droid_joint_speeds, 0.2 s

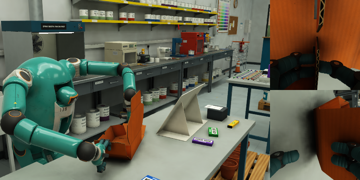R joints 56 64 -56 70 142 -71 -99, 491 -230 864, -7 86 -50, -4 50 86, 49, tips 0 -34 131, 12 33 132, -12 33 132. L joints 90 48 -88 95 80 -70 -15, 502 125 834, 12 2 -99, -9 100 0, 0, tips 0 10 128, 12 -6 129, -12 -6 129. Torso joints 468. Base. Camera 990 -1254 1438, -33 92 -23, 94 34 1

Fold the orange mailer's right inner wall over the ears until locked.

[0.04, 0.08, -0.03, 0.60, -0.08, 0.42, 0.38, 0.61, 0.000, 0.000, 0.000, 0.000, 0.000, 0.000, 0.000, 0.000, 0.000, 0.00, 0.01, 0.00, 0.01, 0.00, 0.00, 0.00, 1.00, 0.000, 0.000, 0.000, 0.000, 0.000, 0.000, 0.000, 0.000, 0.000, 0.000, 0.000, 0.000, 0.00]
